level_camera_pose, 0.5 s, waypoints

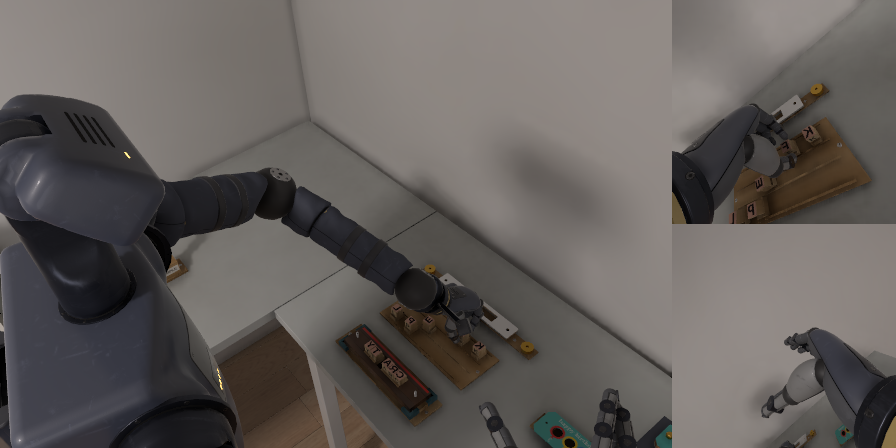R 147 573 332, 9 -3 100, 98 -20 -9, 96, tips 15 -12 123, 21 106 124, 4 106 125, -13 107 122, -28 104 102. L 138 1022 773, 0 100 0, -81 0 -58, 14, tips 15 -26 124, 16 -68 125, 7 -43 74, -10 -40 66, -21 -39 59. Camera 1878, -8 67 74, 99 12 0
R537643333509497600598480491096t500500500i500500500m500500500r500500500l500500500 L535756443500600500419500442014t500500500i500500500m500500500r500500500l500500500

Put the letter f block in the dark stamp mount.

L535756443501600500419500442009t500496500i500503500
